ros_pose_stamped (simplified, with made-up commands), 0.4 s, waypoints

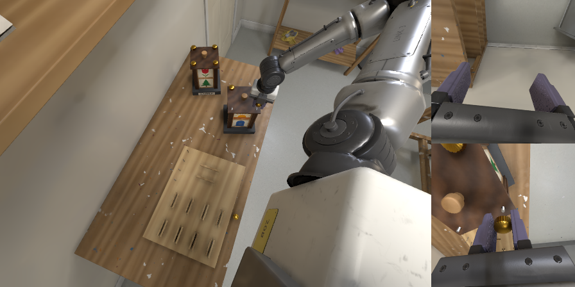R 220 -511 249, 0 0 -100, -99 -15 0, 25. L 279 518 287, 0 0 -100, 0 100 0, 94. Base. Head -62 68. Camera 186 -50 858, 17 -33 -93, -89 -46 0
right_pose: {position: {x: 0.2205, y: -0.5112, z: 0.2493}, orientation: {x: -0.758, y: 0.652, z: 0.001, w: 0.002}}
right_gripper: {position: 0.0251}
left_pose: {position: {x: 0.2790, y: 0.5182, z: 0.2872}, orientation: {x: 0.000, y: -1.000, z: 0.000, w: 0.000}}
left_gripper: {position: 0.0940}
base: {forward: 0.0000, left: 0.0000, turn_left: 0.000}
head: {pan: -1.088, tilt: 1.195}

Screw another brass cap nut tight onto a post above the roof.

right_pose: {position: {x: 0.2200, y: -0.5111, z: 0.2425}, orientation: {x: -0.759, y: 0.651, z: -0.001, w: 0.000}}
right_gripper: {position: 0.0000}
left_pose: {position: {x: 0.2790, y: 0.5184, z: 0.2873}, orientation: {x: 0.000, y: -1.000, z: 0.000, w: 0.000}}
base: {forward: -0.0001, left: -0.0001, turn_left: 0.000}
